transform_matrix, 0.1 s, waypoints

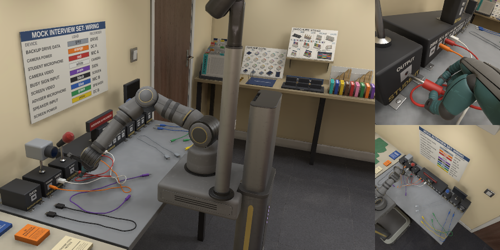R 573 86 27, 51 5 -86, 9 -100 0, 4, tips 15 27 90, 15 48 92, 5 38 52. Base. Camera -300 1220 806, 31 -88 -36, -94 -35 4
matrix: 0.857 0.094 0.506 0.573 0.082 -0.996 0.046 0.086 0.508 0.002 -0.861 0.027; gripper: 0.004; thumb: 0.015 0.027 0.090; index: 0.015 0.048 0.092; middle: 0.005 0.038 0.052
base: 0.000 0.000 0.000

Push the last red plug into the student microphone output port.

matrix: 0.856 0.106 0.506 0.580 0.092 -0.994 0.052 0.084 0.508 0.002 -0.861 0.027; gripper: 0.000; thumb: 0.016 0.034 0.087; index: 0.016 0.041 0.087; middle: 0.005 0.037 0.053
